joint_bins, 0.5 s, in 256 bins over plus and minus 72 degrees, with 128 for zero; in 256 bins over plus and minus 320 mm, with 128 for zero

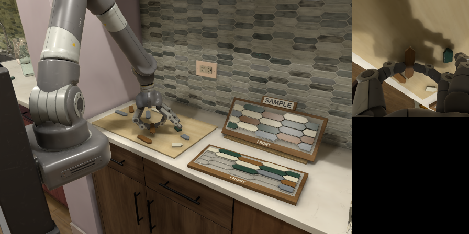R joints -47 31 -26 124 14 32 28, 475 172 39, 5 -3 -100, 84 -53 6, 16, tips 0 -23 158, 30 113 166, 0 16 160, -30 114 166. Torso joints 848. Base. Camera -142 -779 620, 56 71 -43, 78 -63 -3

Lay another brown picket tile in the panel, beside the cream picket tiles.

166 120 138 134 121 122 77 2 128 128 128 128 127 129 128 128 128 128 128 128 128 128 128 128
